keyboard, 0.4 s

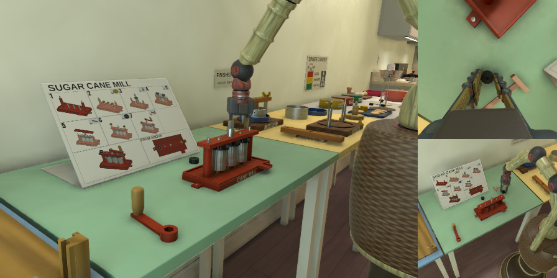R 122 327 1220, 0 100 0, -99 0 -16, 31. Base. Camera 355, 1 25 97, 100 -3 0

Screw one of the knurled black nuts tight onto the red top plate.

> r34 s4 q1 x10
